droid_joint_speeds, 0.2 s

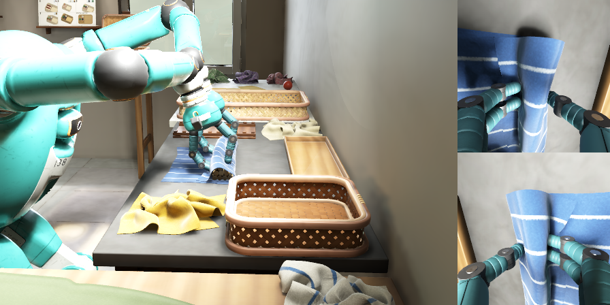R joints 120 59 -79 115 76 -83 -95, 536 -88 32, 35 -1 -94, -94 0 -35, 28, tips 0 -21 144, 12 23 145, -12 24 145. L joints 141 53 -105 112 -95 65 89, 535 59 31, 35 0 -94, 94 -1 35, 32, tips 0 23 144, 12 -25 146, -12 -25 145. Torso joints 328. Base. Camera 609 -1269 391, -4 96 -27, 100 4 0

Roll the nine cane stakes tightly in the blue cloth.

[0.00, 0.04, -0.04, 0.25, -0.32, 0.00, 0.26, 0.79, 0.000, -0.011, -0.001, 0.000, 0.007, 0.005, 0.000, 0.000, 0.000, 0.13, 0.01, -0.17, 0.26, -0.36, -0.11, 0.40, 0.78, 0.000, 0.008, 0.001, 0.000, 0.000, 0.000, 0.000, 0.000, 0.000, 0.001, 0.000, 0.000, 0.00]
